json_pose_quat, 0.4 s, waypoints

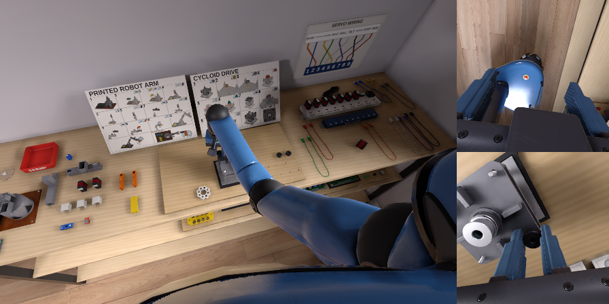R 595 -111 983, 0 0 -100, 31 95 0, 23. L 102 548 1012, 0 1 -100, 100 -8 0, 94. Base. Head -15 57. Camera 98 -18 1758, 53 -14 -84, -26 -97 0
{"right": {"position": [0.595, -0.111, 0.983], "rotation": [0.000, -0.158, -0.987, -0.001], "gripper": 0.023}, "left": {"position": [0.102, 0.548, 1.012], "rotation": [0.003, -0.733, -0.680, -0.003], "gripper": 0.094}, "base": [0.000, 0.000, 0.000], "head": [-0.259, 0.993]}

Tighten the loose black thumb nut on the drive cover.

{"right": {"position": [0.595, -0.111, 0.982], "rotation": [0.000, -0.597, -0.802, -0.001], "gripper": 0.000}}
